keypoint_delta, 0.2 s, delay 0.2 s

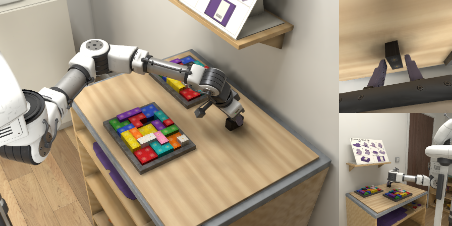R 216 900 1019, 41 87 29, -58 0 82, 41. Base. Camera 953, 0 65 76, 100 0 0

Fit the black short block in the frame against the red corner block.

R500500499485500523515500480 B500500500
